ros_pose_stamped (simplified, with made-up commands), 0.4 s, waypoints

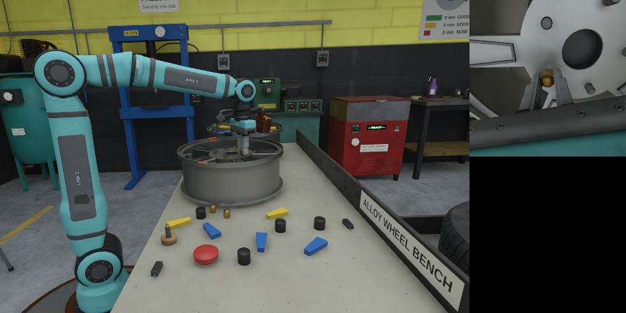R 505 -315 158, 0 0 -100, 49 87 0, 20. Base. Camera -382 -809 435, 82 49 -28, 51 -86 -3
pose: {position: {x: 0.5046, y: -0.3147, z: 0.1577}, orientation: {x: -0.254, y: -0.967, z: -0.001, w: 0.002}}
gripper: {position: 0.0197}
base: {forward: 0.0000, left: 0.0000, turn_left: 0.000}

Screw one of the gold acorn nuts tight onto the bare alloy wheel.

pose: {position: {x: 0.5047, y: -0.3150, z: 0.1574}, orientation: {x: -0.263, y: -0.965, z: -0.001, w: 0.002}}
gripper: {position: 0.0307}
